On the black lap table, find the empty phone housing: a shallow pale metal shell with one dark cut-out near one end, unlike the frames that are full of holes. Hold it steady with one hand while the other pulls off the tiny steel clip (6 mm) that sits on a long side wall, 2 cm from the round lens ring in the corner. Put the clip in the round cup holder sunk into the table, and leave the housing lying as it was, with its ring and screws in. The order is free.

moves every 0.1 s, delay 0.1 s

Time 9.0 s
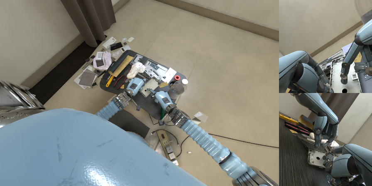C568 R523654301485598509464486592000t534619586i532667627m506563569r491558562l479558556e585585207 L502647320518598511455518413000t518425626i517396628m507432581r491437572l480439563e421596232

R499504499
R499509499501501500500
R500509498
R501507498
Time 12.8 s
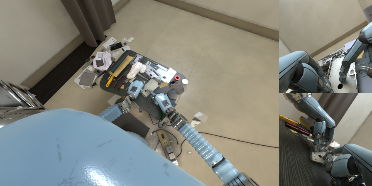C568 R521664302482597515465479591000t534619586i532667627m506563569r491558562l479558556e578595204 L500658322520597514464520409000t518426627i518403627m507431582r491437572l480439563e420603235

R503514494i497474512 L498504501497495500500t499499499i501504500m500501496l501500497e503501503
L498503501497495500500t498499500m500501496r500500496l500500497e502501503
L498503501497496501500i500503500m500501496l500500497
L499503501498497501500t498499500m500501496r499500497
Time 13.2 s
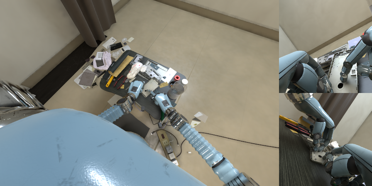C568 R523658300482597515465479591000t534619586i532667627m506563569r491558562l479558556e580589202 L502653320519597511471517406000t518424626i519407627m506431578r491438567l479439558e423597235

L499503501499497500500t499497499i500504499m501501496r499499497
Lt499495499i500505499m501501496r499500497l501500497
Lm501501496r500500496
Lt499497499m500501496l501500497
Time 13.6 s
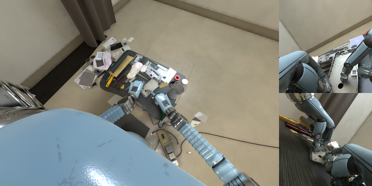C568 R523658300482597515465479591000t534619586i532666627m506563569r491558562l479558556e580589202 L502653320519598510474515405000t517423626i519410627m507431574r490438564l479439555e424598234

Lt499496499i500504499m500501496r500499497l500499497
Lt499495499i500505499
Ri496475511 Lm500500496r499499498l500499498
L498503501
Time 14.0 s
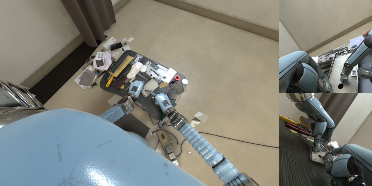C568 R523658300482597515465479591000t534619586i532666627m506563569r491558562l479558556e580589202 L502653320519598511474515405000t517423627i519410627m507430572r491437560l478438552e424598234

Lm500501496r499499498
R503515495 L498502500
hold
Li501505498r500498499l501500499
L498502501499500501500
hold
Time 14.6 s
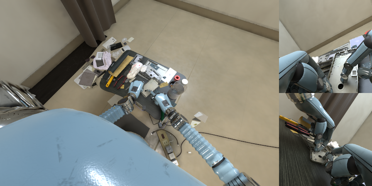C568 R523658300482597515465479591000t534619586i532666627m506563569r491558562l479558556e580589202 L502653320519598510474515405000t517422627i519410627m507428570r490436558l478437551e424598234

hold
Ri496476510 L498501500
hold
hold
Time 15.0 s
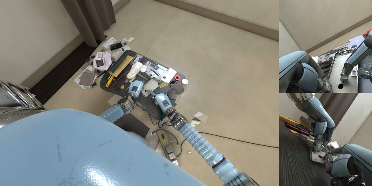C568 R523658300482597515465479591000t534619586i532666627m506563569r491558562l479558556e580589202 L502653320519598510474515405000t517422627i519410627m507428570r490435558l478437551e424598234

Ri497477510
L499501500
Lt499498499i500502499
Lm501502499r500500501l501501501
Lt499500499i499498500m501502500r500500502l501502503
Ri496478510 L500501500t499502500i499492501m500503507r500501505l501501503
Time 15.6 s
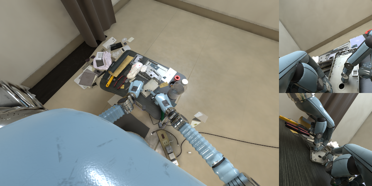C568 R523658300482597515465479591000t534619586i532666627m506563569r491558562l479558556e580589202 L502653320519598510474515405000t517421626i519410627m507429570r490435558l478437551e424598234

Lt499504500i498487500m500501506r500501510l501501506
Li498488500m500499505r500501507
Ri497478510 Lm500499503
Ri497478510 Li498492501m500499503r500500503l501500502
